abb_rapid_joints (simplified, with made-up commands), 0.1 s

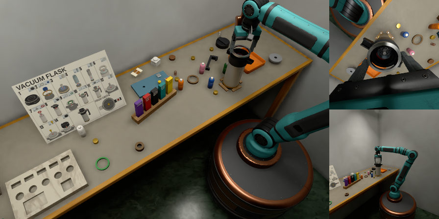R joints -14 -27 116 0 91 37, 366 74 243, 0 0 -100, 40 92 0, 90. Camera -294 839 1017, 53 -28 -80, -46 -89 1
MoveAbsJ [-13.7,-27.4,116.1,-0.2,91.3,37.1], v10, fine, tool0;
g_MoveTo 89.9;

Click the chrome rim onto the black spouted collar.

MoveAbsJ [-13.7,-27.5,116.3,-0.1,91.1,37.1], v10, fine, tool0;
g_MoveTo 80.1;
